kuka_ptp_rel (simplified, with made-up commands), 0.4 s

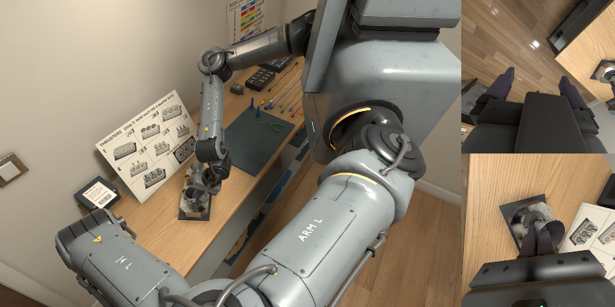R joints 70 8 -118 94 -58 -48 -98, 413 -14 97, 45 -1 -89, 89 3 45, 9. L joints 106 54 -127 98 -65 6 132, 481 374 269, 0 0 -100, 0 -100 0, 94. Torso joints 767. Base. Camera 249 529 951, 5 -67 -74, -100 -7 0

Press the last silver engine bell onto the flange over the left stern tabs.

R: PTP_REL {A1 -0.55, A2 -0.42, A3 -0.71, A4 -1.21, A5 1.51, A6 0.04, A7 -0.99}
R: GRIP(0.0)
